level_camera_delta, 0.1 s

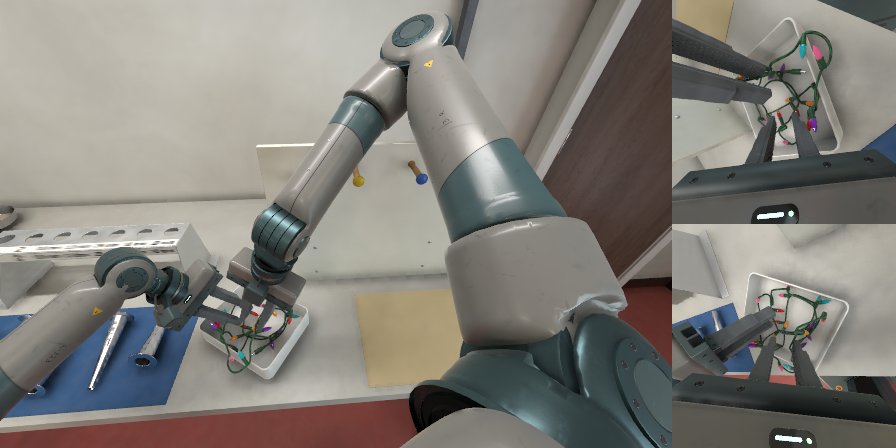R -172 499 310, -35 94 3, 88 34 -32, 30. L -223 548 357, 46 85 26, -58 51 -63, 30. Camera 594, 0 62 78, 100 0 0

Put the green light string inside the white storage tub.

R488462485511493496500 L488469493500500500500
